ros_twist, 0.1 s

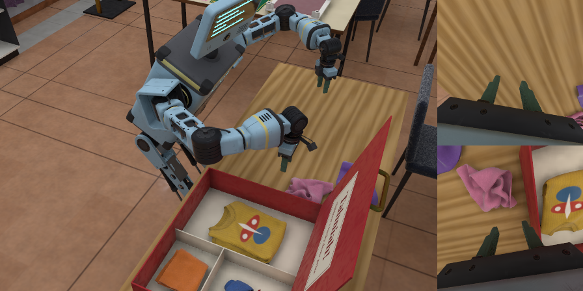R 544 -214 983, -1 -1 -100, 0 -100 1, 49. L 528 344 973, 1 0 -100, 71 -71 0, 43. Base. Camera 793 -1297 2056, -32 67 -67, 90 44 0

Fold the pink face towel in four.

right_twist: {linear: {x: 0.111, y: 0.107, z: -0.108}, angular: {x: 0.00, y: 0.00, z: 0.00}}
right_gripper: {position: 0.049}
left_twist: {linear: {x: 0.000, y: 0.000, z: 0.000}, angular: {x: 0.00, y: 0.00, z: 0.00}}
left_gripper: {position: 0.043}
cmd_vel: {linear: {x: 0.000, y: 0.000}, angular: {z: 0.00}}
